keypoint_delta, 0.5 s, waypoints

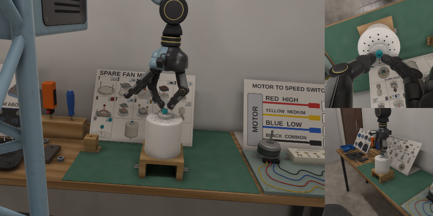R 29 263 852, -1 100 -1, -93 0 36, 8, tips 0 -17 176, 30 123 159, 0 14 178, -30 123 159. Base. Camera 1285, 2 32 95, 100 -6 0

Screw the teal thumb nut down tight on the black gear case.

R501501501482499487518500512t500500500i500503497m500499500r500502498
